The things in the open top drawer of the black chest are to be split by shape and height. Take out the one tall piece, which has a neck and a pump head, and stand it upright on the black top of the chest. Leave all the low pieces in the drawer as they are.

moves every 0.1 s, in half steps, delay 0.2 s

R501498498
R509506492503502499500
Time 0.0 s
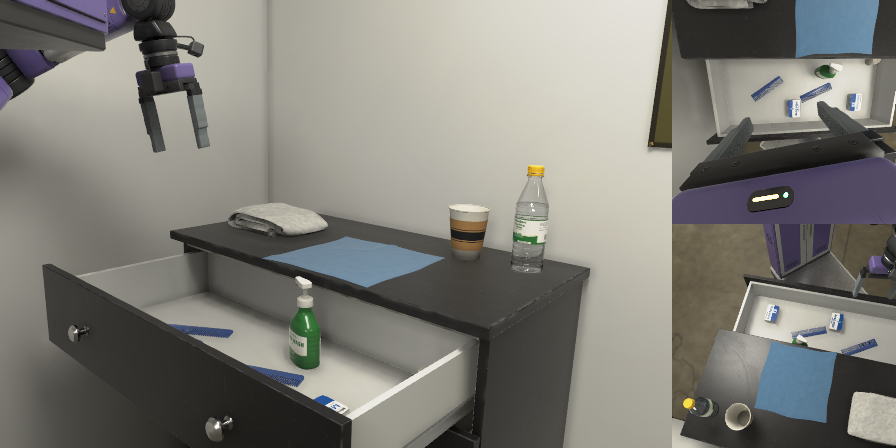C513 R428524518517598504585488449110e339489524

R522522484508504496500
R538540475515504494500
R553554467520506492484
R559560463522508491500e541506510
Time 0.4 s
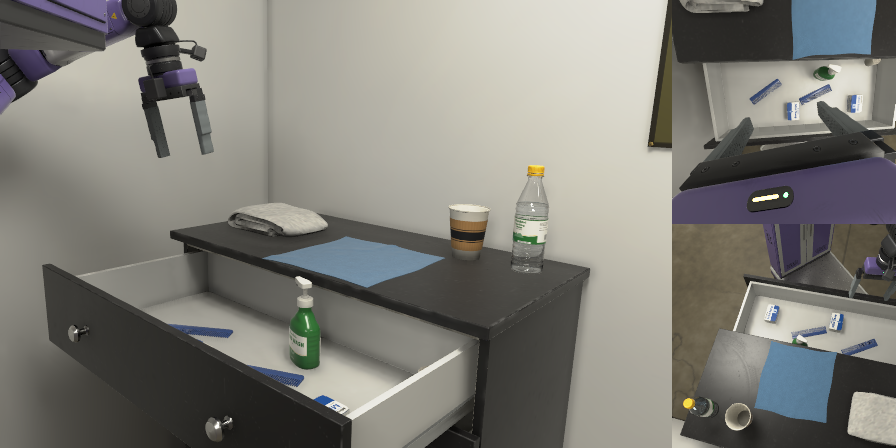C513 R433529515519598510584489446110e341490525

R562564460523508489500e548502508
R565564459523508489500e559500507
R565564459523508489500
R562564460522508486500
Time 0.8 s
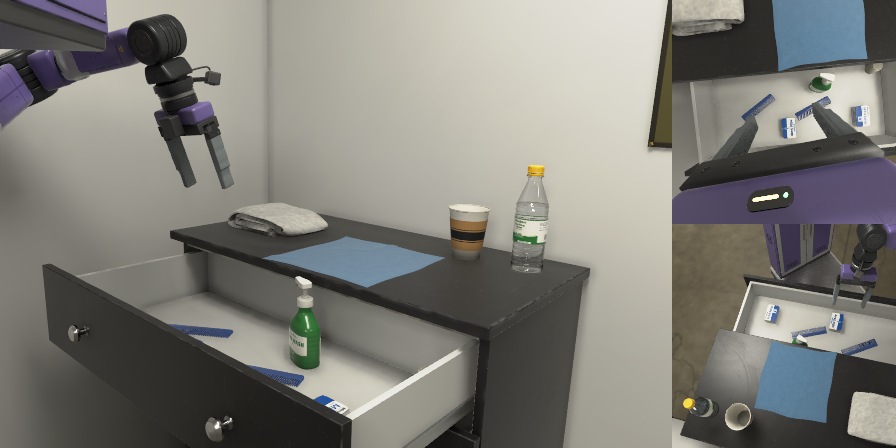C513 R447544507527593525580493440094e353491527

R562564460522506486500
R565562459522506486500
R565562457522508486500
R563562458522508486500
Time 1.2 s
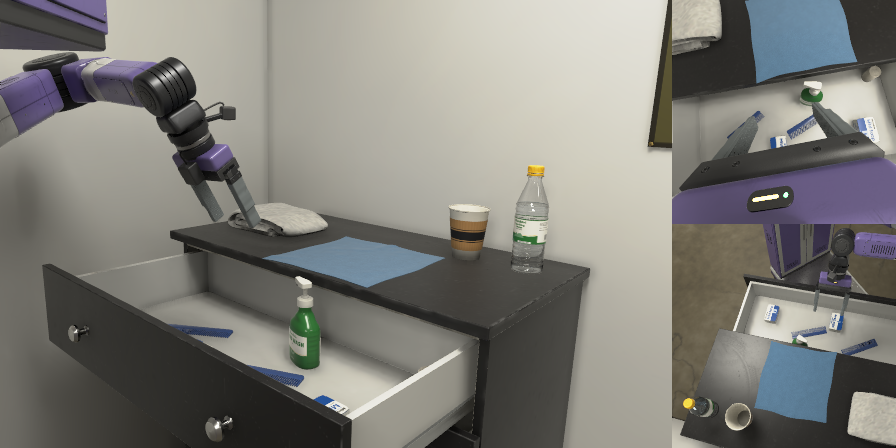C513 R461559498537585539576497435094e372494528

R560560459520506486500
R554552466517504487500
R541540474514504490500
R525522483509504492500
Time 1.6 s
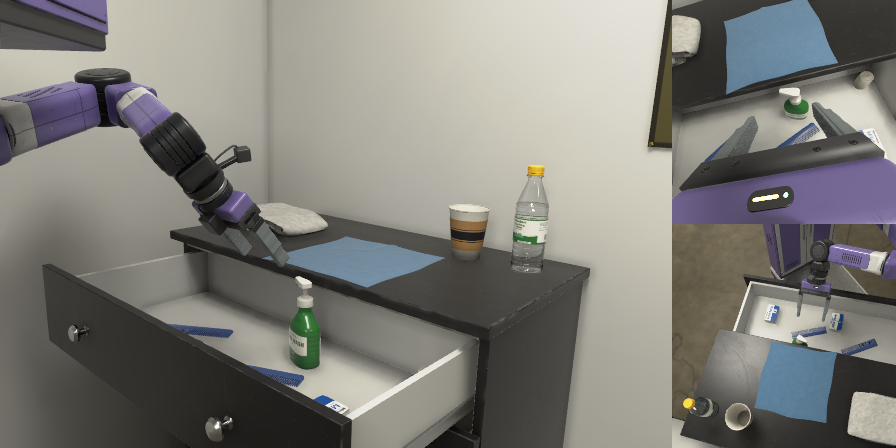C513 R475572490547574549572499431094e395502524

hold
hold
R498498499
hold
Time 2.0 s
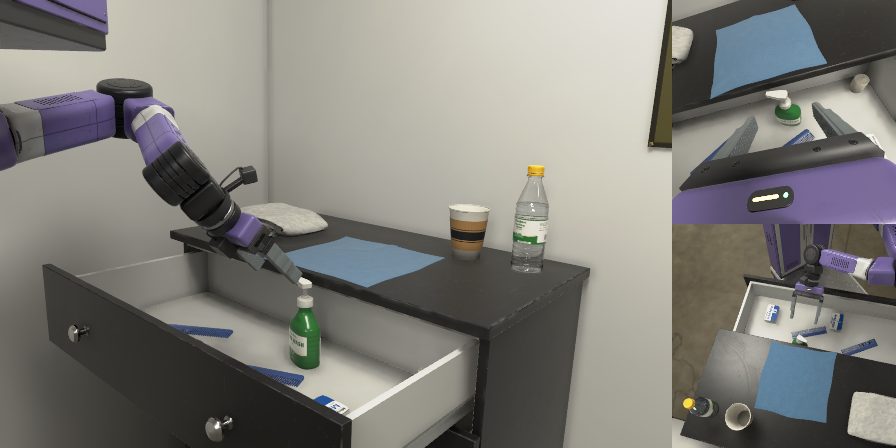C513 R478575487550570551571500430094e400504522

R506508506
R518526517
R529542527
R537552534
R539554534
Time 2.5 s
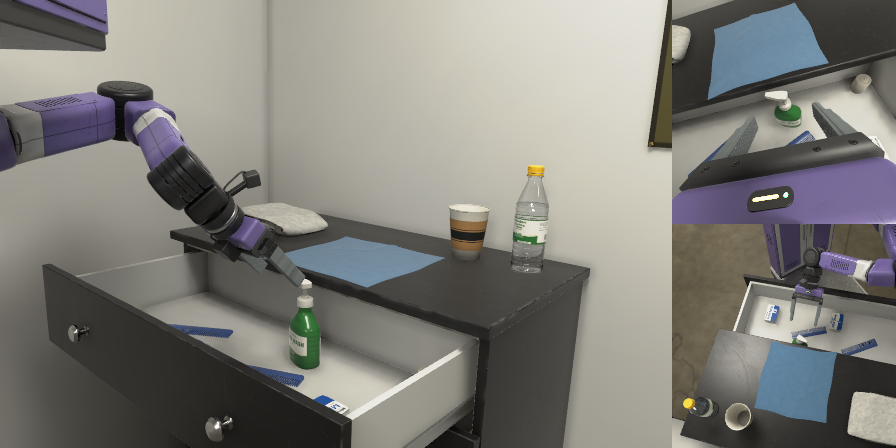C513 R481580490550570551571500430094e401509523

R535550533e506526500
R528538529e504518499
R520526522
R511514512
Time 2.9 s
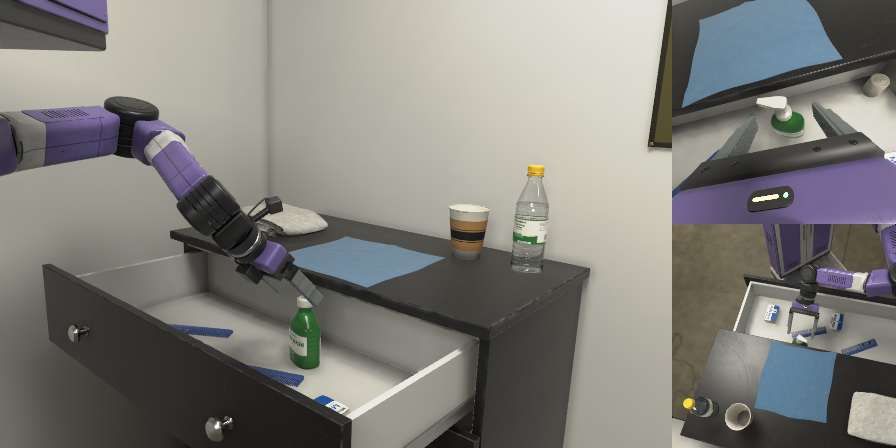C513 R489592498550570551571500430094e402515523

R503504503
hold
hold
hold
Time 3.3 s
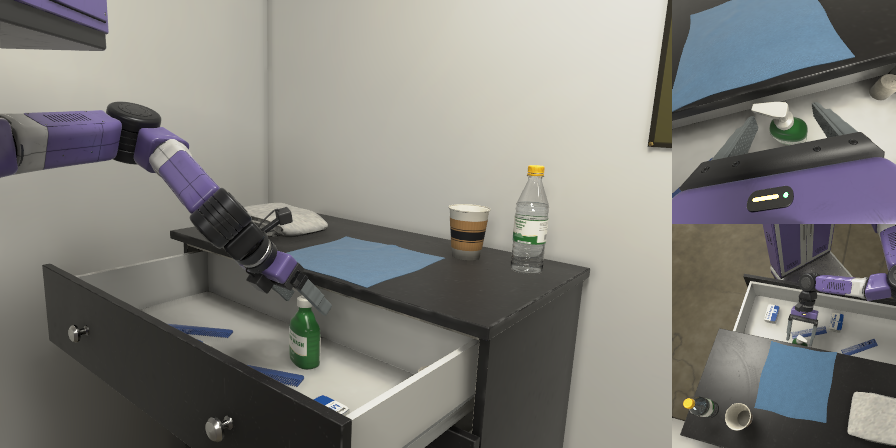C513 R491595500550570551571500430094e402517523

hold
hold
R499494497
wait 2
R500498500500500500460
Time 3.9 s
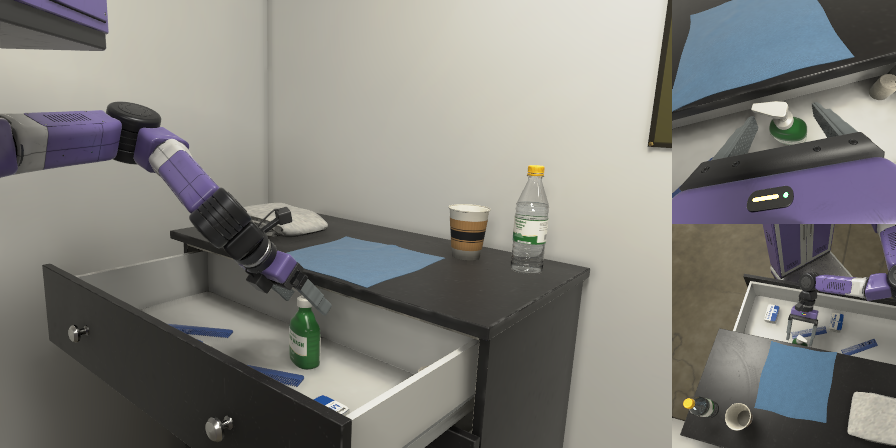C513 R491594500550570550571500430094e402516523

R500498500500500500460
R498496499500500500460
R498496499500500500460
R498498499500500500462
hold
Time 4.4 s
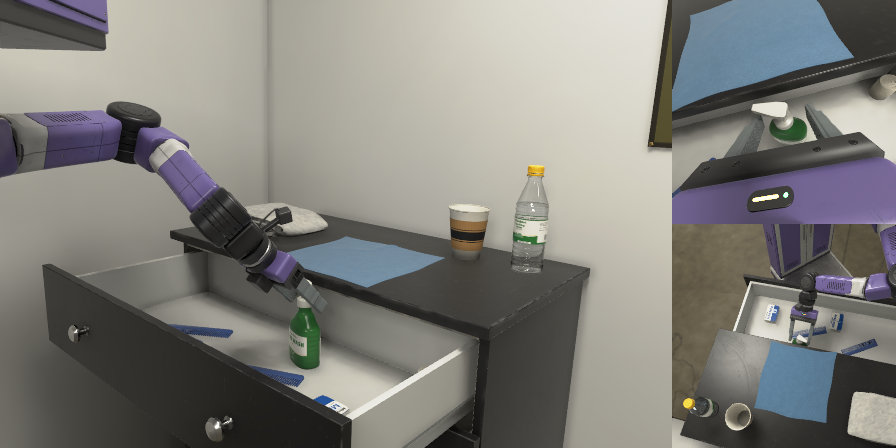C513 R491594500550570550571500430054e402516523

hold
hold
hold
R499484491500500500492
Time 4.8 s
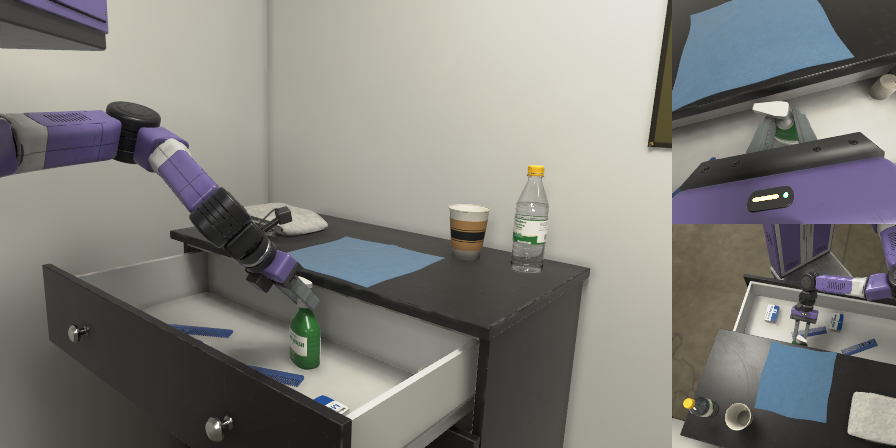C513 R491594500550570550571500430030e402516523

R499464478
R501440465502502501500
R506420451
R510408446501504498500
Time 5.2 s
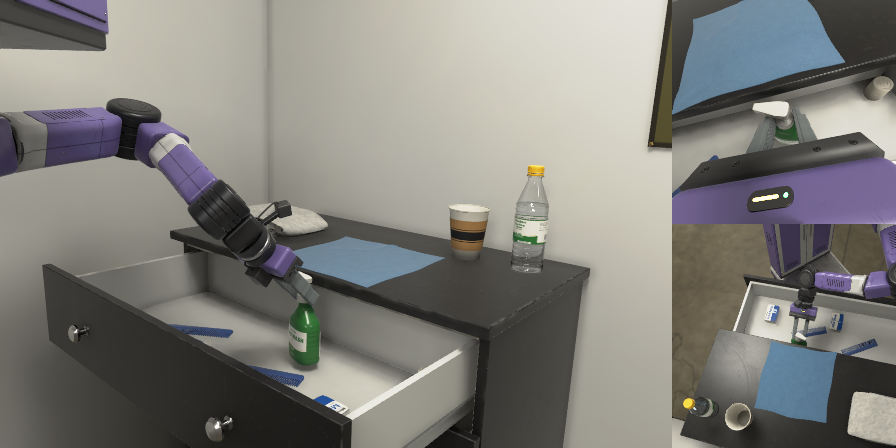C513 R491588496550571550571500429030e403512522

R515404450501504498500
R522404453501504498500e522440474
R532404456500506500500
R542406464500506500500
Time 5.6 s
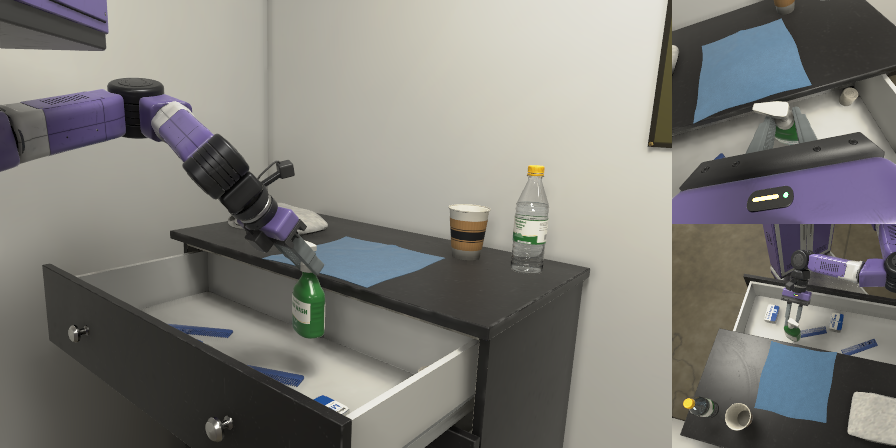C513 R495568485551571549569500427030e409500517

R554410472501506498500
R568418481501508498500
R579428491501508498500e535508478
R589444505501508498500
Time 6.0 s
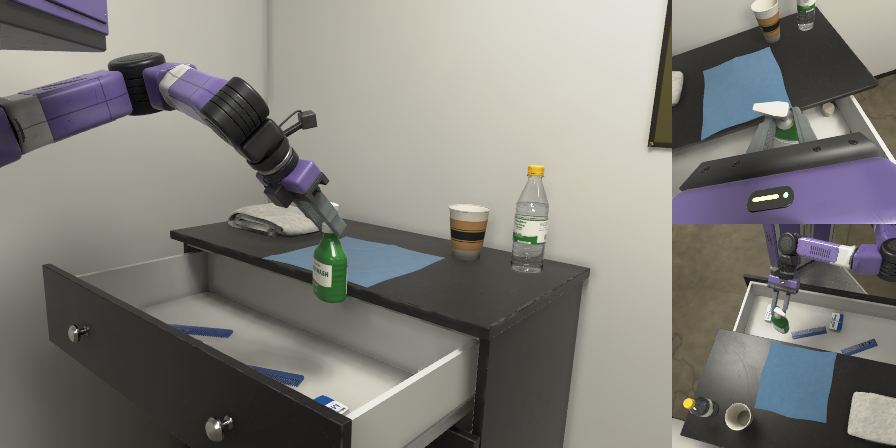C513 R507549479553571546565500424030e414492511

R596462516501508498500
R598480523501508498500
R598498527501508498500
R592516529501508496500
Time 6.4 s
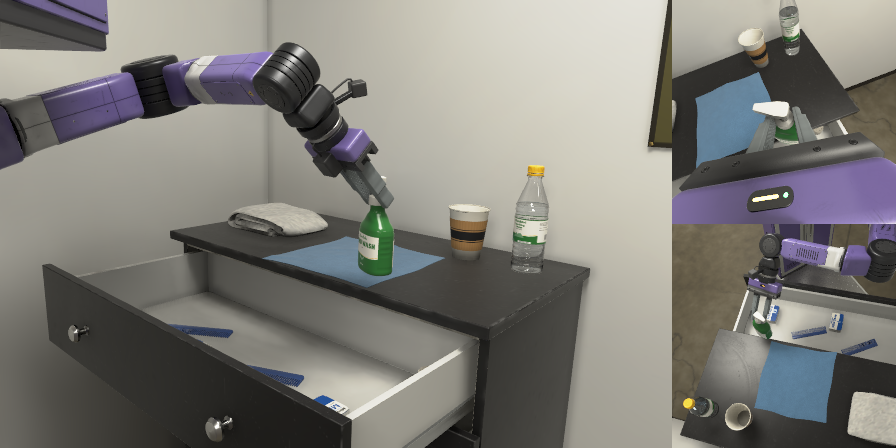C513 R528541482556571543561500420030e423495505

R581530530501508496500e533530477
R563536526501506498500
R543532517501504498500
R520520509
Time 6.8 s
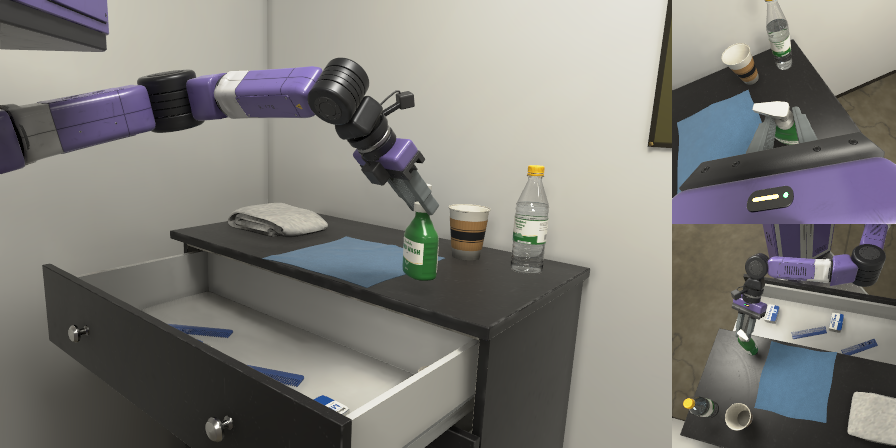C513 R546547488558571540556500417030e430502500

R506506502
hold
R496496499
hold
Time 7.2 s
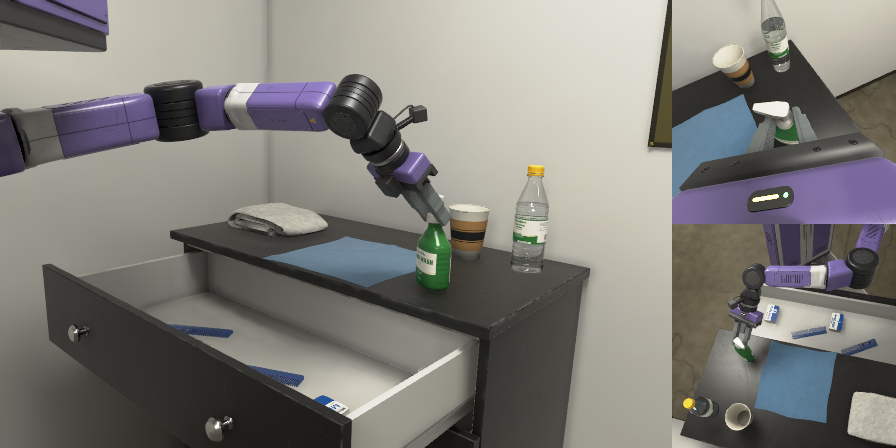C513 R549550489559570539556500417030e432505499

R498498499
R498502499
R496506499
R496506499
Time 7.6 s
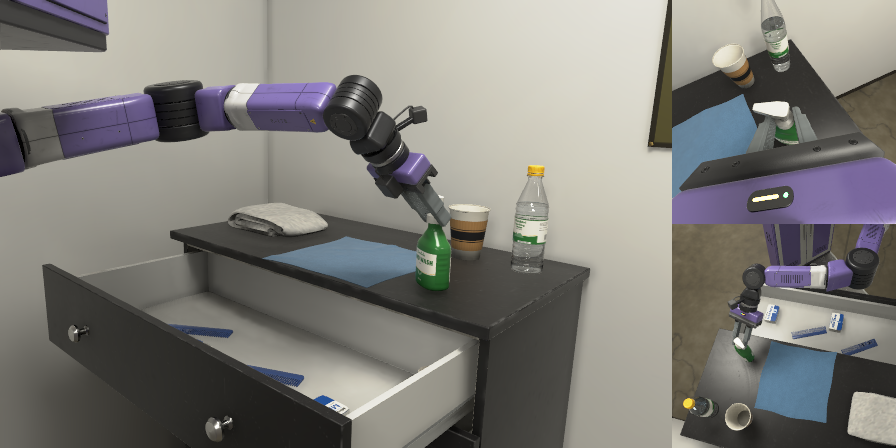C513 R549551489559570539556500417030e432505499

R499506497
R499508497
R498496499
hold
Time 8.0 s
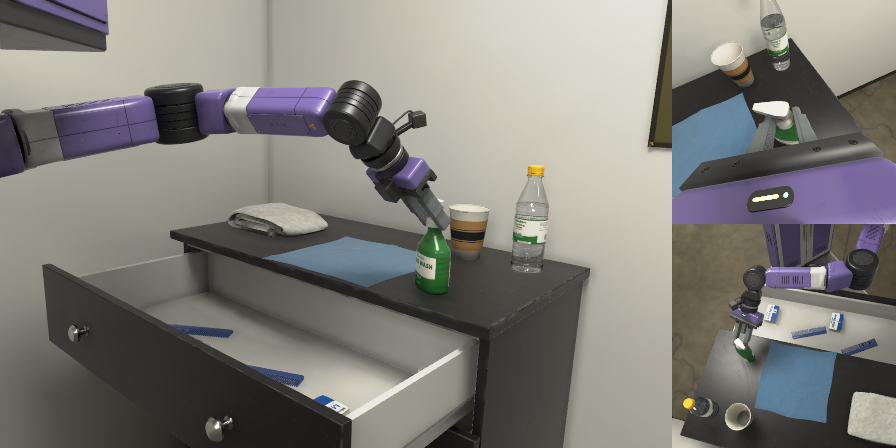C513 R549552490560570540556500417030e432506500

R498496499
hold
hold
hold
R499496497500500500540
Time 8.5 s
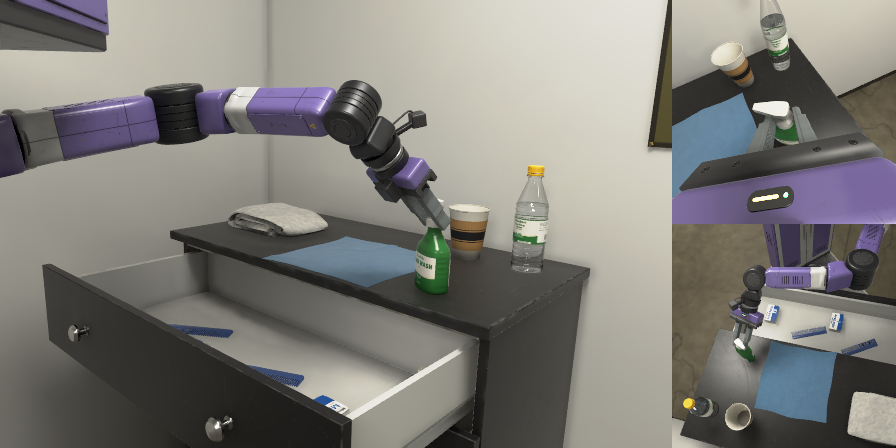C513 R549552490559570539556500417030e432506500

R499496497500500500540
R498496499500500500540
R498498499500500500540
R498498499500500500523
hold
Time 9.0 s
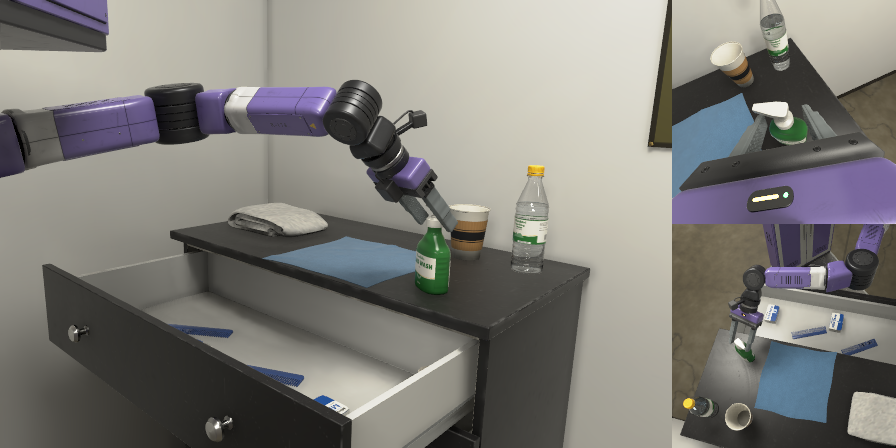C513 R549552490559570539556500417070e432506499

hold
hold
R496494499
R484480490
R468462481
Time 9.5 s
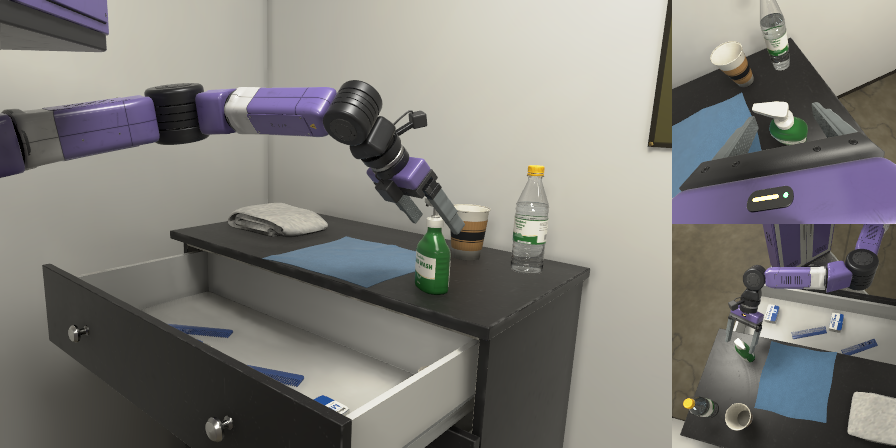C513 R549552489559570539556500417094e432506499

R455446470
R446436465
R441430463
R443432464e475450504
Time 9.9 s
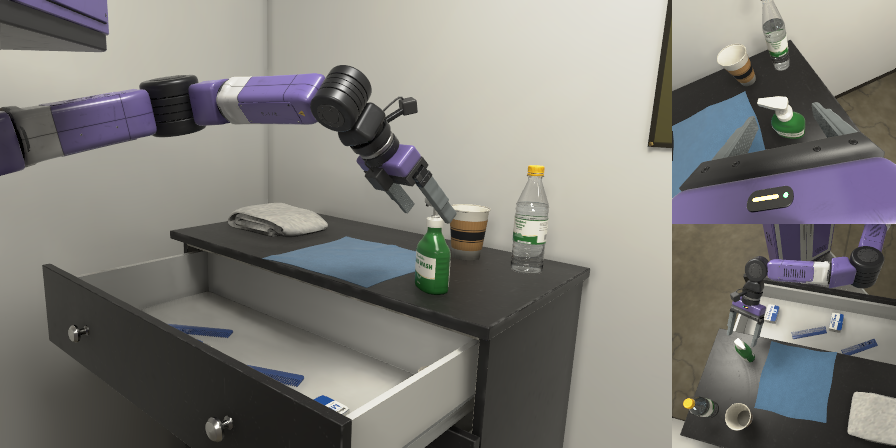C513 R542543485559570539556500417094e428499502

R452442469
R462454474
R477474486499500502500
hold
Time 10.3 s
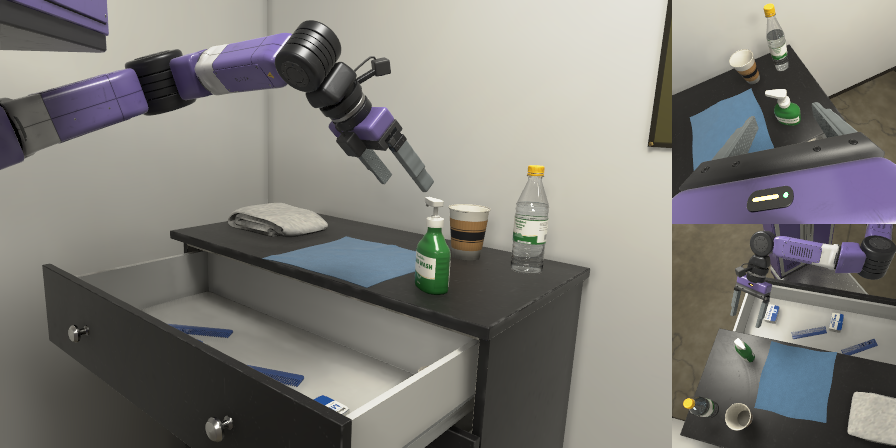C513 R531530477560570539555500417094e423490503

hold
hold
hold
hold
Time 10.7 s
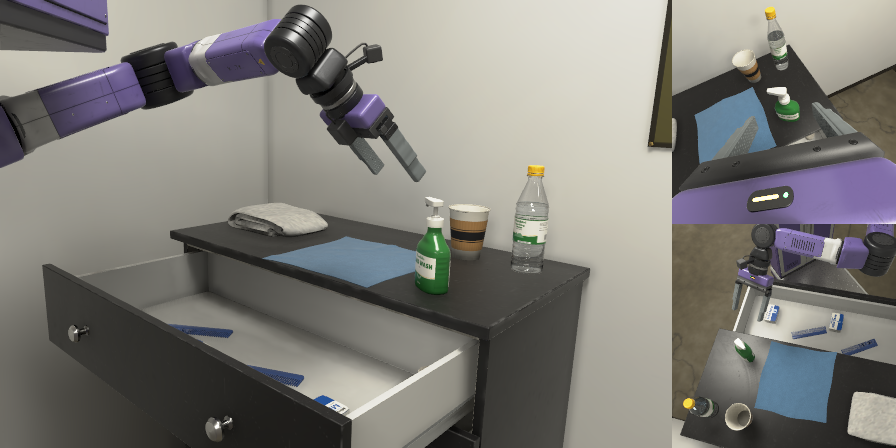C513 R529528476559570539555500417094e423490503

hold
R498496499
hold
hold
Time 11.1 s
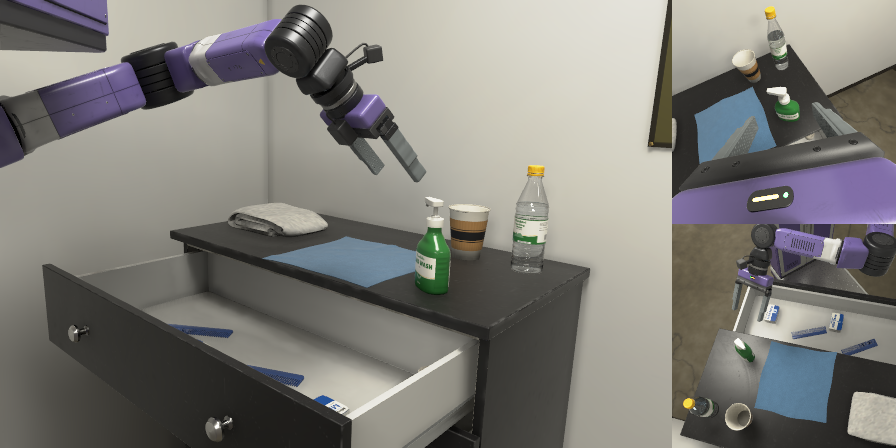C513 R529528476559571539555500417094e423490502

hold
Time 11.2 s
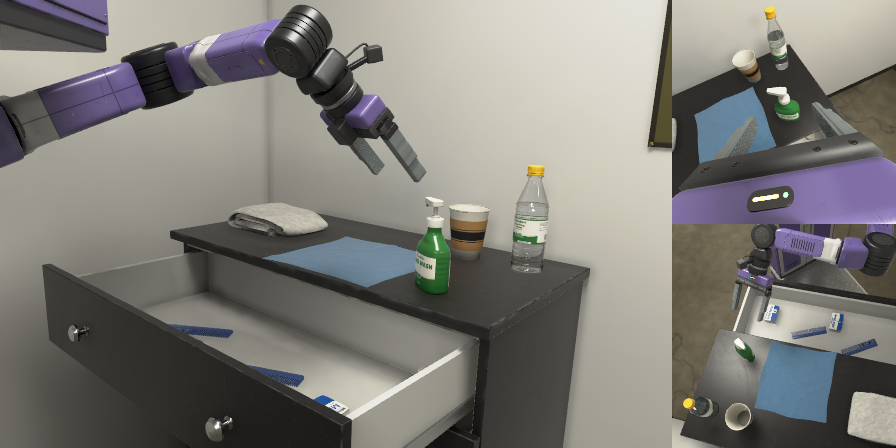C513 R529528476559571539555500417094e423490503

hold
hold
hold
hold
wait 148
done
